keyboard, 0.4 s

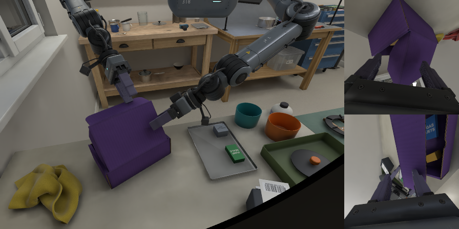R -140 313 514, 48 64 -60, -41 76 50, 50. L -50 401 494, -82 56 -9, -18 -41 -90, 94. Camera 533, -1 60 80, 100 1 0

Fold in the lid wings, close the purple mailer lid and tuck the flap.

L> d32 f51 s37 i2 e5 l2
